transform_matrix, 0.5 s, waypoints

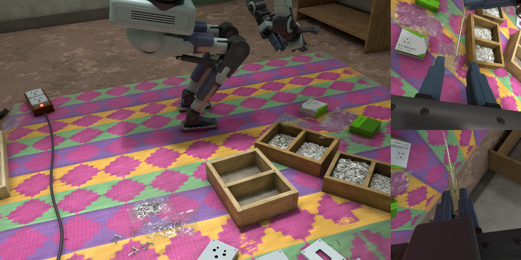R 449 -101 327, 58 52 -62, 8 72 69, 12. L 383 -10 303, 27 -72 -64, -76 -56 31, 34. Camera -115 -1442 829, 6 85 -53, 99 -12 -8
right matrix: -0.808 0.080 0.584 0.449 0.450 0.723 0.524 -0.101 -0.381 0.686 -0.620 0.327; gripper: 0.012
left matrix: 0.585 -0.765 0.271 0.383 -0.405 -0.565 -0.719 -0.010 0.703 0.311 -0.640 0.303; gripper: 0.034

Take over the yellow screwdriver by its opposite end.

right matrix: -0.807 0.080 0.585 0.450 0.451 0.723 0.523 -0.101 -0.381 0.686 -0.620 0.328; gripper: 0.000
left matrix: 0.584 -0.765 0.272 0.395 -0.405 -0.564 -0.719 -0.042 0.704 0.311 -0.639 0.276
